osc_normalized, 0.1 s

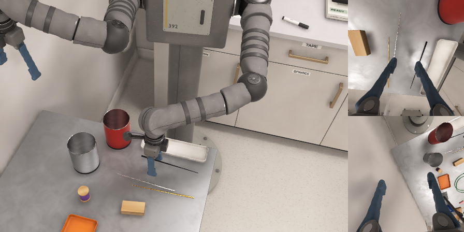R 446 -509 390, 0 0 -100, 37 93 0, 124. L 546 -60 66, 0 0 -100, -99 15 0, 55. Camera 1302 53 1267, -64 -4 -77, -11 99 3

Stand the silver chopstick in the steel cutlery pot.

[0.000, 0.000, 0.000, 0.000, 0.000, 0.000, -1.00, 0.052, 0.021, -0.037, 0.001, 0.000, -0.021, 0.32]
